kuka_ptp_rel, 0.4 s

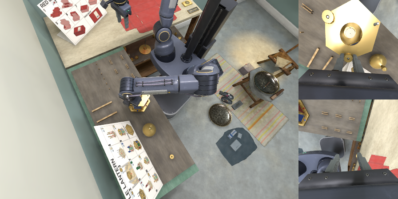R joints 35 -20 19 103 -13 90 -17, 265 -341 303, 0 0 -100, 0 -100 0, 52. L joints -12 51 28 69 -39 79 -118, 534 5 146, 0 0 -100, -28 96 0, 25. Torso joints 477. Base. Camera 662 223 908, -27 -20 -94, -70 71 5

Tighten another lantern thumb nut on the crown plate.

L: PTP_REL {A1 1.71, A2 0.86, A3 3.51, A4 -0.08, A5 -2.54, A6 1.22, A7 -20.06}
L: GRIP(40.0)
